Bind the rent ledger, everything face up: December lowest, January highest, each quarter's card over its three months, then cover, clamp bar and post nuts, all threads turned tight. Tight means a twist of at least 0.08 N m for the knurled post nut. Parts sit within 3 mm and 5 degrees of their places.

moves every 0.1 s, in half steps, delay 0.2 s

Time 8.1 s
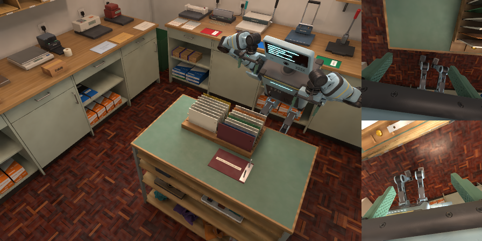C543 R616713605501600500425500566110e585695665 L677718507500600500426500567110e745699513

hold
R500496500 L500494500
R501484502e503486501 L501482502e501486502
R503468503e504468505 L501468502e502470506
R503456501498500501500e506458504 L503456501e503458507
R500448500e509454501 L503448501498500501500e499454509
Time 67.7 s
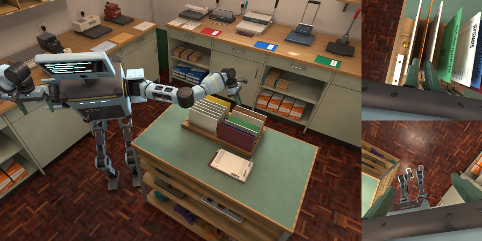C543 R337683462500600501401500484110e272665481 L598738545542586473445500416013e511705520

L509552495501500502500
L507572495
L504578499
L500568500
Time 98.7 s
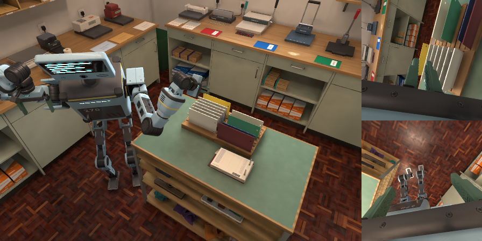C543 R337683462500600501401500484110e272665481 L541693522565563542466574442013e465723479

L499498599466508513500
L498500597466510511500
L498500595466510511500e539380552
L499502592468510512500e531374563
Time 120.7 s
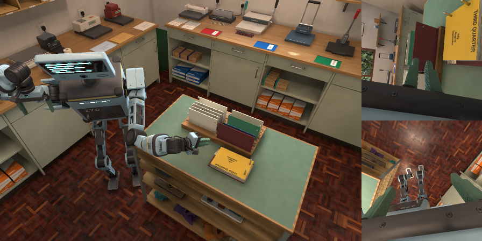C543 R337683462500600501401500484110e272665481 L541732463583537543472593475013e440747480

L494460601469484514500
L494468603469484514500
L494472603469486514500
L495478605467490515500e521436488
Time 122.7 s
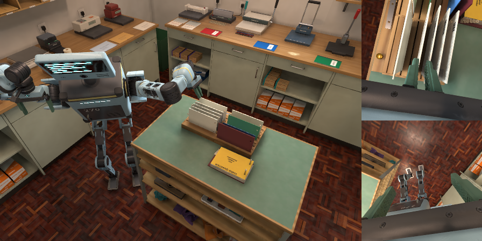C543 R337683462500600501401500484110e272665481 L536737560542587473445500416013e492683501

hold
L502504499
L503526497
L505552496
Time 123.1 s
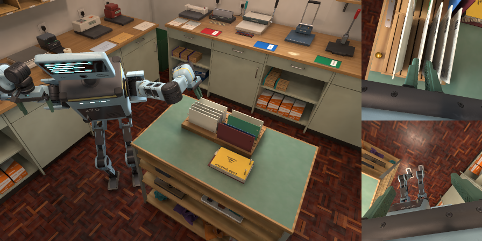C543 R337683462500600501401500484110e272665481 L536738561542587473445500416013e492683502

L504572499
L500580500
L498568501e514516508
L498548501
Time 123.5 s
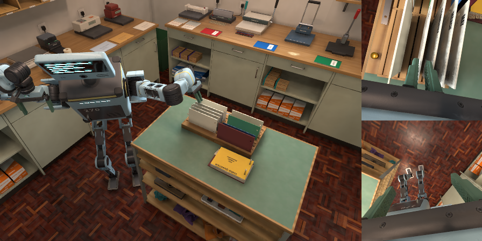C543 R337683462500600501401500484110e272665481 L537748560542587473445500416013e494687502

L498526501
L500508500
hold
L500500500500500500487
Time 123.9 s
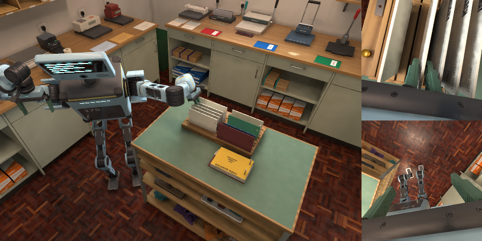C543 R337683462500600501401500484110e272665481 L536759560542587473445500416013e497690503

L500500500
hold
hold
hold
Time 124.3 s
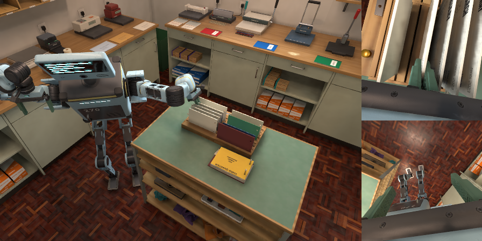C543 R337683462500600501401500484110e272665481 L537759560542587473445500416004e497690503

hold
L500466500
L500434500
L500412500
L500406500
L502404499
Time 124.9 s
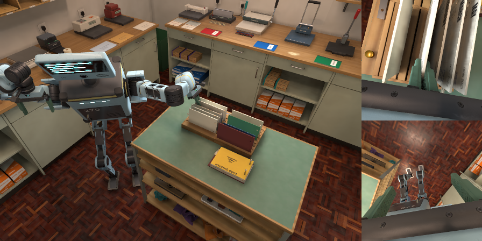C543 R338683462500600501401500484110e272665481 L537754560542587473445500416004e495688502

L502408499e481462501
L500416500e484466504
L500430500
L500460500
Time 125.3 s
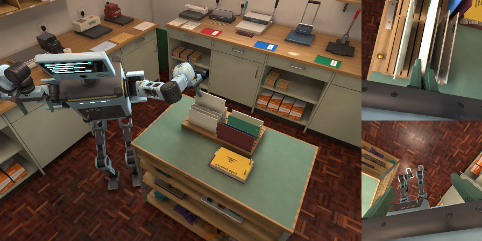C543 R337683462500600501401500484110e272665481 L537732560542587473445500416004e491681502

hold
hold
hold
L508492469509502495500
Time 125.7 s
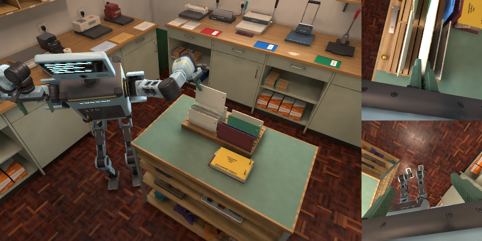C543 R337683462500600501401500484110e272665481 L536722560542587473445500416004e489678502

L517484438518506487500
L521478415525510482500
L523476408529510480500
L524478405529510480500
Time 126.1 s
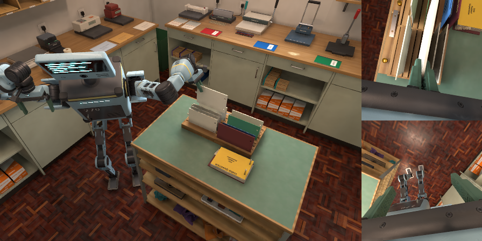C543 R337683462500600501401500484110e272665481 L538721554545586478444508418004e484681495

L526482405529510480500
L526486405529508480500
L524492405529506480500
L524502405529504480500
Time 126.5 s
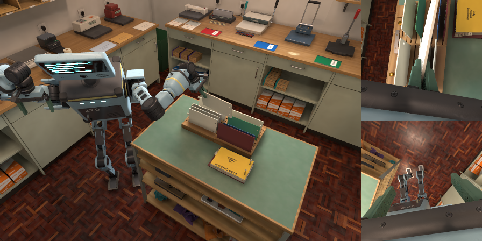C543 R337683462500600501401500484110e272665481 L543716533556583493441534427004e467696481

L524510405529504480500e442582483
L525518407531502480500e452584493
L523526408531498480500e460586500
L522534410529498480500
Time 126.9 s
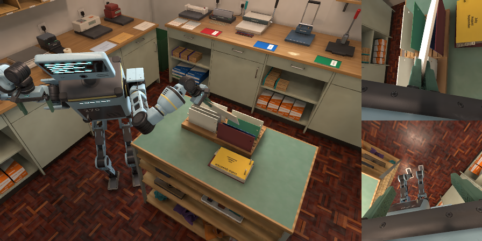C543 R337683462500600501401500484110e272665481 L549717512567574509445557439004e454714475

L523540414526498479500
L520548417528496479500
L519552422529496480500
L518558429529498480500
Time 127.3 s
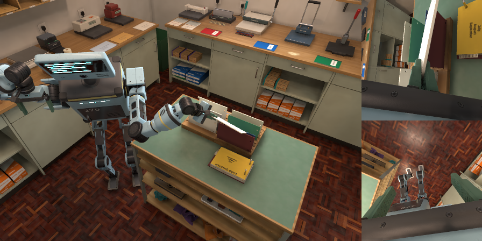C543 R337683462500600501401500484110e272665481 L554724493577559525456577453004e447733476

L516564436529498480500
L514568441531498480500
L514572447531500482500
L511580455530502482500
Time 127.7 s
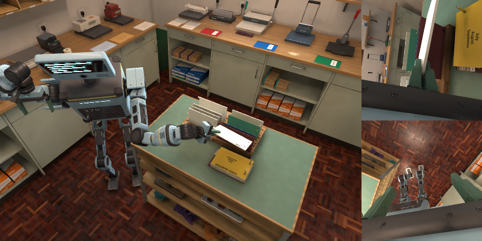C543 R337683462500600501401500484110e272665481 L557737477583539539470591471004e448749482

L509580462528502483500
L506566472523502487500
L504546483515502490500
L502524493509500495500
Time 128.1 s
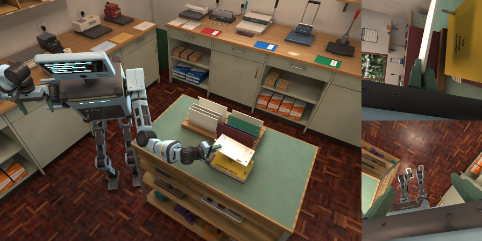C543 R337683462500600501401500484110e272665481 L560754467587518546483598494004e454760490

L501508497
hold
hold
L502504499
